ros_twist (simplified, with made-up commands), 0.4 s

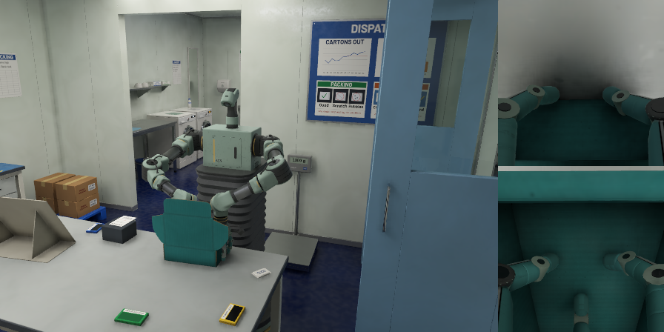R 511 -16 817, 0 0 -100, -91 41 0, 55, tips 0 -36 146, 31 18 146, -30 18 146. L 488 133 825, 0 1 -100, 81 58 0, 56, tips 0 36 147, 31 -18 147, -31 -17 147. Base. Camera 1834 710 1619, -91 -31 -26, -32 95 1

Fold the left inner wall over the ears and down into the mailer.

right_twist: {linear: {x: 0.000, y: 0.000, z: 0.000}, angular: {x: 0.00, y: 0.00, z: 0.00}}
right_gripper: {position: 0.054}
right_thumb: {thumb_x: 0.000, thumb_y: 0.000, thumb_z: 0.003}
right_index: {index_x: 0.000, index_y: 0.000, index_z: 0.000}
right_middle: {middle_x: -0.003, middle_y: -0.002, middle_z: 0.001}
left_twist: {linear: {x: 0.000, y: 0.000, z: 0.000}, angular: {x: 0.00, y: 0.00, z: 0.00}}
left_gripper: {position: 0.054}
left_thumb: {thumb_x: 0.000, thumb_y: -0.005, thumb_z: -0.001}
left_index: {index_x: -0.005, index_y: 0.003, index_z: 0.001}
left_middle: {middle_x: -0.002, middle_y: -0.003, middle_z: 0.000}
cmd_vel: {linear: {x: 0.000, y: 0.000}, angular: {z: 0.000}}
